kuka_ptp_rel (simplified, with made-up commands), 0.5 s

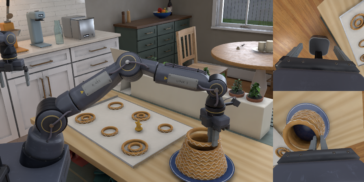R joints 79 43 -45 46 36 80 -40, -3 -790 152, -1 0 -100, -94 -34 0, 12. L joints -34 29 -6 88 -15 74 34, 443 49 275, 0 0 -100, 0 -100 0, 110. Torso joints 504. Base. Camera -877 -462 728, 93 -5 -37, -8 -100 -4

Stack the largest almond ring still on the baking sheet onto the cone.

R: PTP_REL {A1 -0.59, A2 1.03, A3 -1.24, A4 0.54, A5 1.38, A6 -0.84, A7 -0.48}
R: GRIP(0.0)
L: PTP_REL {A1 -0.04, A2 -0.03, A3 0.01, A4 -0.15, A5 0.01, A6 0.19, A7 0.00}
SET_torso({t1 -1.0})
